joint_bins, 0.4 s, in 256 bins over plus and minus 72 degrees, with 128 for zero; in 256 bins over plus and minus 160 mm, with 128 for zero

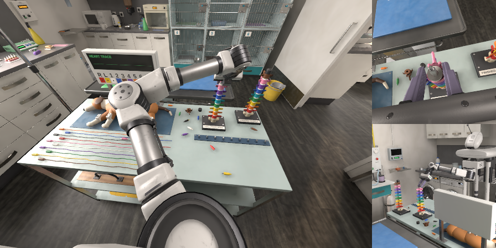R joints -40 104 76 104 114 82 -68, 851 -117 303, 70 1 -71, 1 -100 0, 30. Torso joints 635. Base. Camera 250 8 607, 69 7 -72, 10 -100 0

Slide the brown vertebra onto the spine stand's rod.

127 129 126 130 127 129 127 92 128 128 128 128
